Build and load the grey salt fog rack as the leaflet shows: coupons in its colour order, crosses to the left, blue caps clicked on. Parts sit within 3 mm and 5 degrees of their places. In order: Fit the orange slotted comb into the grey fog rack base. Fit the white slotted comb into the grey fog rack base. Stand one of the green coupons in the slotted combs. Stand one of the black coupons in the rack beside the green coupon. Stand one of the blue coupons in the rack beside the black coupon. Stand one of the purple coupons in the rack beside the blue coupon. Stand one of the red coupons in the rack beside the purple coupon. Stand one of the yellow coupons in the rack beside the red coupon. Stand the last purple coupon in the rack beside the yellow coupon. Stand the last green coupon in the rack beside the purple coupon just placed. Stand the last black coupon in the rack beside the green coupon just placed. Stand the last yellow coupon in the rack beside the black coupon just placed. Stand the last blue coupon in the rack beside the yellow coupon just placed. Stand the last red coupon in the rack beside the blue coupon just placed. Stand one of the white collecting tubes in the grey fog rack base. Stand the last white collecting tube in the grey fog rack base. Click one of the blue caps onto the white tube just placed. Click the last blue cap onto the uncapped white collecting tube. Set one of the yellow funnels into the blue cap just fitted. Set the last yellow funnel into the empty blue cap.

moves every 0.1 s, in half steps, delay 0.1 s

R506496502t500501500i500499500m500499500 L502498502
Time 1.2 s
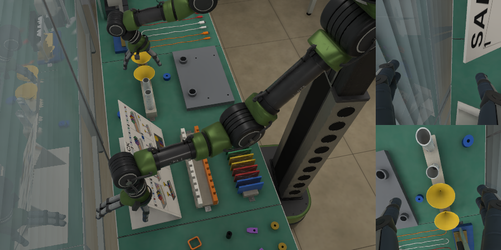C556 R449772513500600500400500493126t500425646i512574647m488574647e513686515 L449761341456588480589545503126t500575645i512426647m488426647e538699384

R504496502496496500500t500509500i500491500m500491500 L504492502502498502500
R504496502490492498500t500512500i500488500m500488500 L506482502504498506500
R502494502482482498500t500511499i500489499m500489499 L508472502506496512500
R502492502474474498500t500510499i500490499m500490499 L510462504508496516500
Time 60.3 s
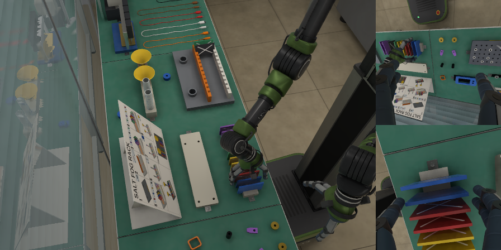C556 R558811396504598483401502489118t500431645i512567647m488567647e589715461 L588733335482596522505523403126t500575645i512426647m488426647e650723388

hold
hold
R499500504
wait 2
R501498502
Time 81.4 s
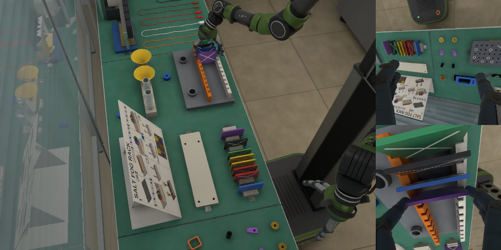C556 R523802561506598480599496510102t500442645i512553648m488569647e593718514 L588732336482596522505523403126t500575645i512426647m488426647e650723388

hold
Rt500487499i500510500
Ri500511499
Rt500486498i500513498
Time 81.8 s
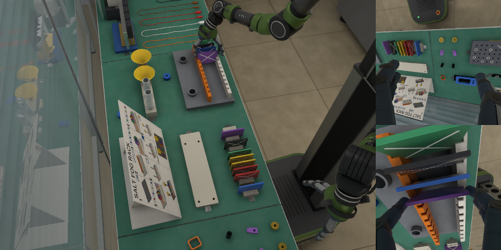C556 R523802561505598480599497510108t500437645i512556648m488569647e593718514 L588732336482596522505523403126t500575645i512426647m488426647e650723388

Rt500492499i500511498
Rt500500501i500505500
Rt500505501i500501500
Rt500506501i500498500
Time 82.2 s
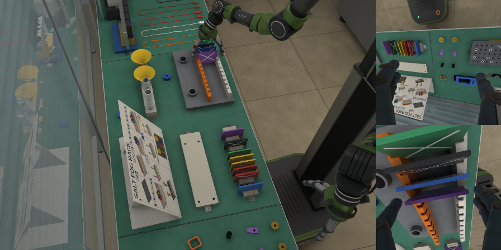C556 R523802561506598480599496510123t500428644i512568647m488569647e593718514 L588732336482596522505523403126t500575645i512426647m488426647e650723388

hold
hold
hold
R500478506t500499500i500501500m500498500
R500458510
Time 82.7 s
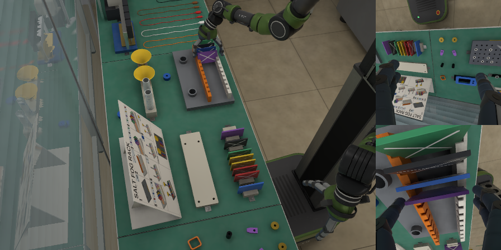C556 R523802561506598480599496510117t500433645i512566647m488569647e593718514 L588732336482596522505523403126t500575645i512426647m488426647e650723388

R496432501499500506500
R493420478499498512500
R492428432500498523500
R493450387503498530500
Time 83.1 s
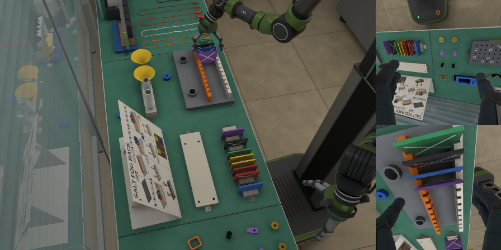C556 R522791560501598480599501511118t500432645i512567646m488567647e595719512 L588732336482596522505523403126t500575645i512426647m488426647e650723388

R495474356503500536500
R493488346505500538500
R492500343507500539500
R489506345507502539500
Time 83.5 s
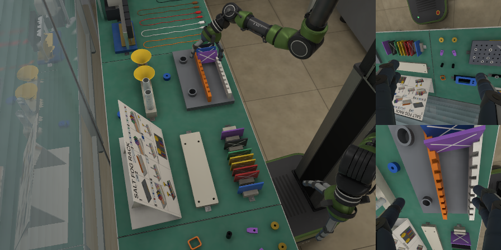C556 R520786537481597483597521512118t500432645i512567646m488567647e610723494 L588732335482596522505523403126t500575645i512426647m488426647e650723388

R489510345505502536500
R493510346506502534500
R500510345504502532500
R508510345505502530500
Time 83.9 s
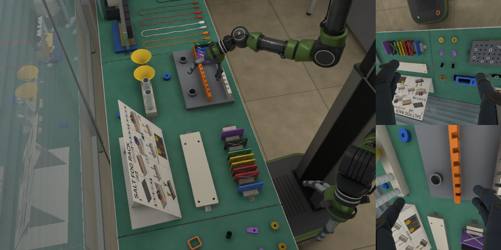C556 R517787510462592488591540512118t500432645i512567647m488567647e628722483 L588732335482596522505523403126t500575645i512426647m488426647e650723387

R519510348503502528500
R529508351502502523500
R538504355502504517500
R544502356
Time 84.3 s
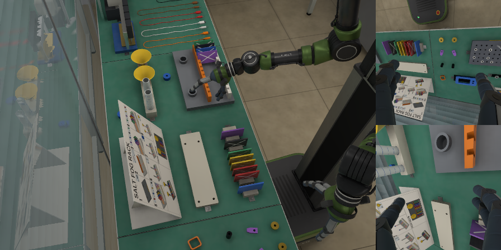C556 R519788483447585491584553512118t500432645i512567647m488567647e642719488 L588733335482596522505523403126t500575645i512426647m488426647e650723388

R548500366502502500500
R552502373502502490500
R560506377504502483500
R567508372508502477500
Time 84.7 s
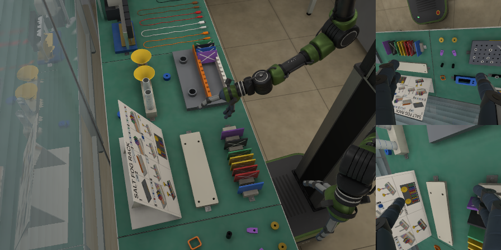C556 R527789460447585493584553511118t500432645i512567647m488567647e642718504 L588732335482596522505523403126t500575645i512426647m488426647e650723388

R572506368511502472500
R577506367513504466500
R577506365516506463500
R577508365518508461500
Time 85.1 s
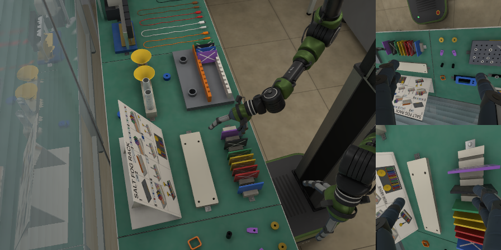C556 R539790438462592500592538512118t500432645i512567647m488567647e628721507 L588732335482596522505523403126t500575645i512426647m488426647e650723388

R573516364518508459500
R571528365520508460500
R560544383517506463500
R545558412512504468500
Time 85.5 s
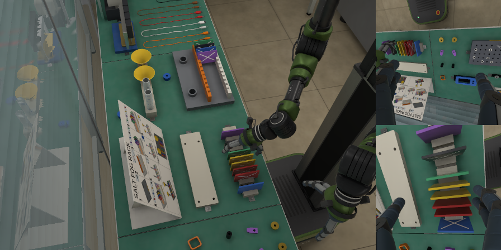C556 R553794415484598513598515511118t500432645i512567647m488567647e614723490 L588733335482596522505523403126t500575645i512426647m488426647e650723388

R528564447506502477500
R512558476
R504550493
R500546500
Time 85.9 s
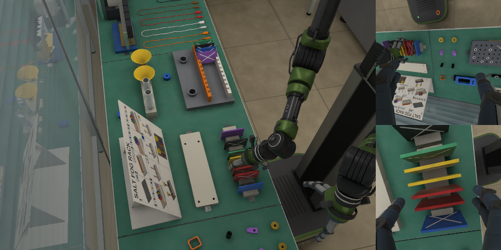C556 R558805405496598518599502511118t500432645i512567647m488567647e608722474 L588733335482596522505523403126t500575645i512426647m488426647e650723388

R501534502
R500518502
hold
hold
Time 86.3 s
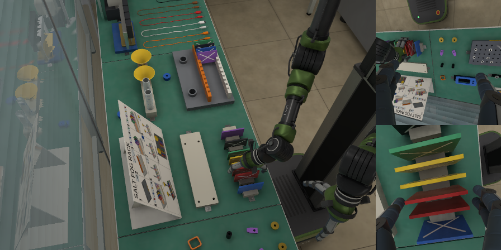C556 R558811405497598517599501510118t500432645i512567647m488567647e607721471 L588733335482596522505523403126t500575645i512426647m488426647e650723388

R501500502
hold
hold
R501500504
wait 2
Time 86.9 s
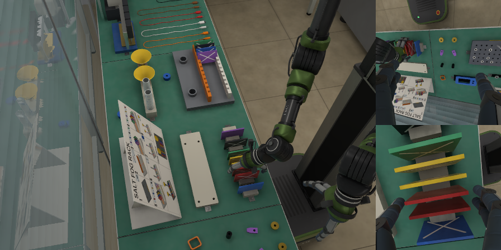C556 R558811406497598517599502510118t500432645i512567647m488567647e607721471 L588733335482596522505523403126t500575645i512426647m488426647e650723388

hold
hold
hold
R501500504
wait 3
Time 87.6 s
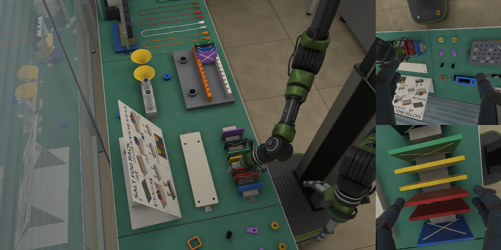C556 R557811406497598517599502510118t500432645i512567647m488567647e607721471 L588733335482596522505523403126t500575645i512426647m488426647e650723388

R501498502t500511501i500491501m500502500
Ri500483503
Rt500509500i500483502
Ri500486500
Rt500504500i500487500
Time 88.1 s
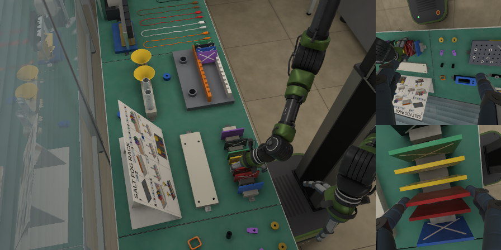C556 R557811406497598517599502510103t500441645i512554648m488569647e607721472 L588733335482596522505523403126t500575645i512426647m488426647e650723388

Rt500506500i500484499
Rt500510501i500481500
Rt500513501i500479499
Rt500516502
Rt500519502
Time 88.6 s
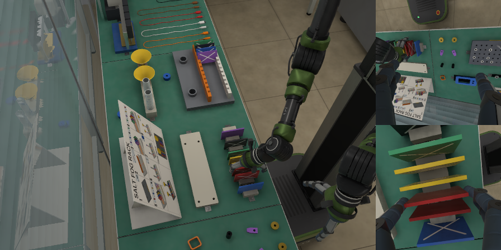C556 R557811406497598517599502510103t500440645i512551648m488569647e607721472 L588733335482596522505523403126t500575645i512426647m488426647e650723388

hold
hold
R501476502
R501452502
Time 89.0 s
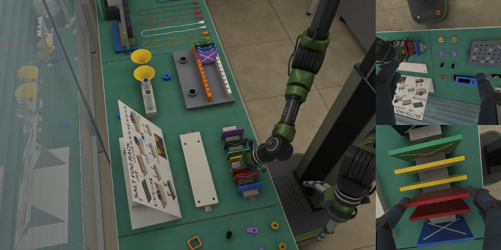C556 R557811406497598517599502510101t500443645i512553647m488569647e607721471 L588733335482596522505523403126t500575645i512426647m488426647e650723388

R501426502
R499412506498500501500
R489402526491502504500
R474402553485506509500
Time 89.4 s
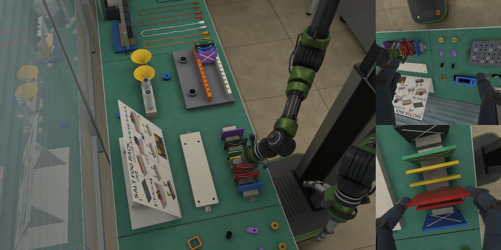C556 R557801406496599516599502510101t500443645i512554647m488569647e608722476 L588733335482596522505523403126t500575645i512426647m488426647e650723388

R457420590480502522500
R443446620479498536500
R433468638480494547500
R425482642481492551500
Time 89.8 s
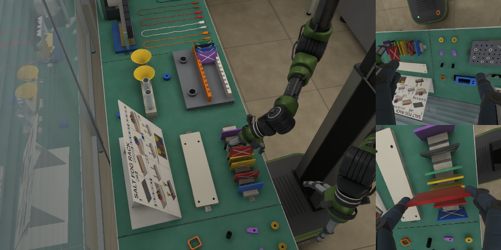C556 R550786418486599506599513509101t500443645i512554647m488569647e616723493 L588733335482596522505524403126t500575645i512426647m488426647e650723388

R423490642483490551500
R421494641485490550500
R424498640489490543500
R428500639493490535500
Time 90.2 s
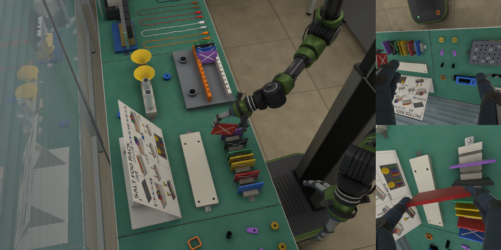C556 R536784442458591494590542510101t500443646i512554647m488569647e631720509 L588732335482596522505523403126t500575645i512426647m488426647e650723388

R435502643498492524500
R439500644502492515500
R441490636502490509500
R441480628501488504500
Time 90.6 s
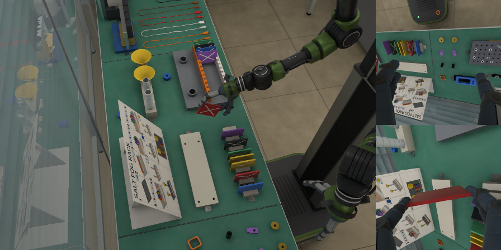C556 R523783466444582489581557513101t500443646i512554647m488569647e645717501 L588732335482596522505523403126t500575645i512426647m488426647e650723388

R463486623500490490500
R486500622500494475500
R507508630499498465500
R515502644499504463500
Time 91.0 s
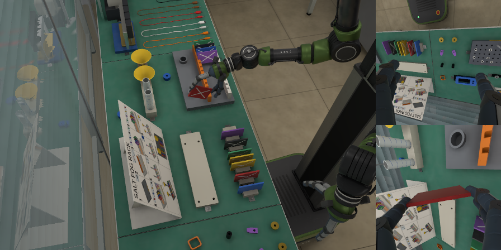C556 R515781487447584485582555518101t500443646i512554647m488569647e641719486 L588733335482596522505523403126t500575645i512426647m488426647e650723388

R521494654496506466500
R526488659496508468500
R530486660496508468500
R530488660496506468500
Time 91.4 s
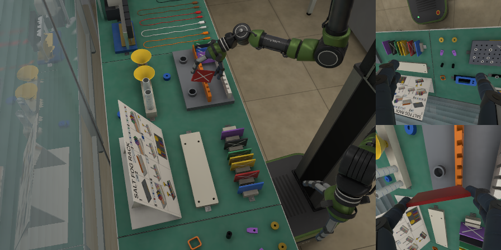C556 R518781513465592484591537515101t500443646i512554647m488569647e628722482 L588732335482596522505523403126t500575645i512426647m488426647e650723388

R526496659496506468500
R518506659496506468500
R513522646497506470500
R509544622499504473500
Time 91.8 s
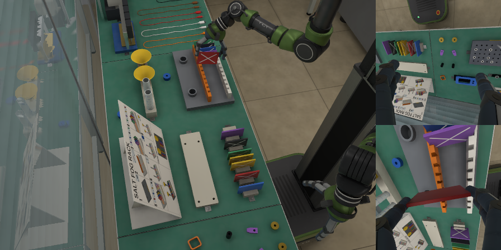C556 R523781541482597482597520510101t500443646i512554647m488569647e612723492 L588732335482596522505523403126t500575645i512426647m488426647e650723388

R505556586501504480500
R503554546501502488500
R504540517
R503522503
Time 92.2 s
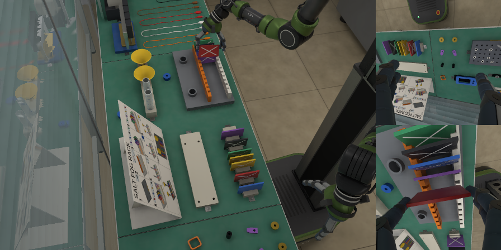C556 R524790558495598481599507508101t500443646i512554647m488569647e601721506 L588732336482596522505523403126t500575645i512426647m488426647e650723388

hold
hold
hold
hold
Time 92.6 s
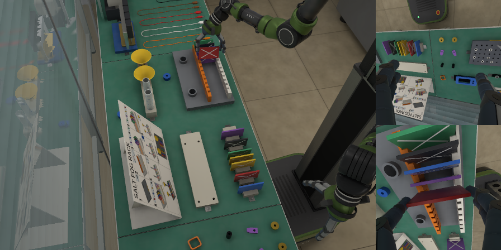C556 R525793558495598481600506508101t500443646i512554647m488569647e600721507 L588732335482596522505523403126t500575645i512426647m488426647e650723388

hold
hold
R503496497
hold
hold
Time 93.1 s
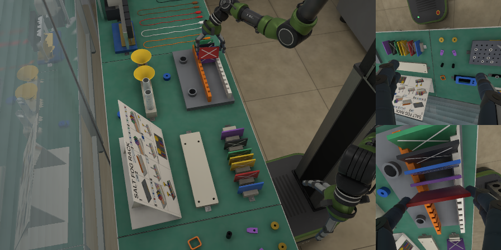C556 R525793558495598481600506508101t500443646i512554647m488569647e600721506 L588732336482596522505523403126t500575645i512426647m488426647e650723388

R502498499
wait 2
R500502498498500500500
R499506496494500500500
R501510496
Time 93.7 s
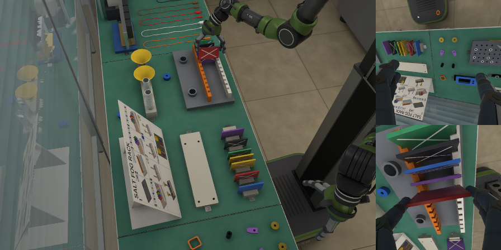C556 R525793558496598481600506508101t500443646i512554647m488569647e600721506 L588732336482596522505523403126t500575645i512426647m488426647e650723388

R503512495
R507512498
R509510496
R509510496
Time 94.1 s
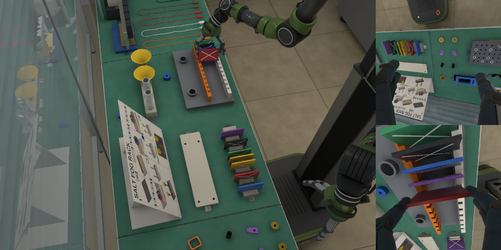C556 R525795557495598479600506508101t500443646i512554647m488569647e600721507 L588732336482596522505523403126t500575645i512426647m488426647e650723388

R506512493500500498500
R500518492501498494500
R497522489502496490500
R497522489503496488500
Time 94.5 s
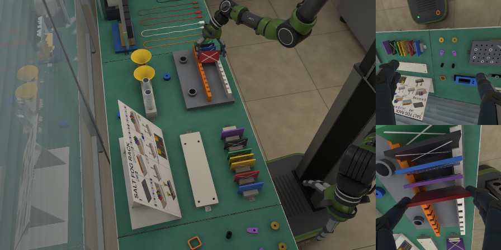C556 R525798556497598479600505508101t500443646i512554647m488569647e600721507 L588732335482596522505523403126t500575645i512426647m488426647e650723388

R496520491503496488500
R498514491
R501508496
R502502499
